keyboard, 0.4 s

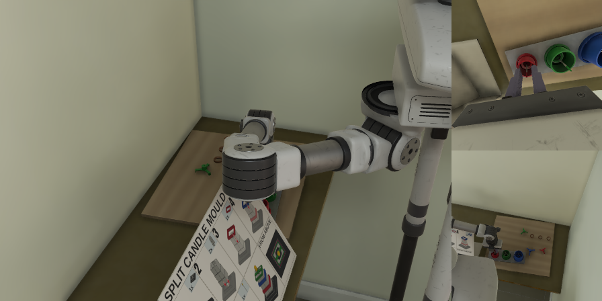R 56 909 1106, 0 100 0, 24 0 97, 20. Base. Camera 988, -2 57 82, 100 4 0

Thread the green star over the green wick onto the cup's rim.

> a1 r19
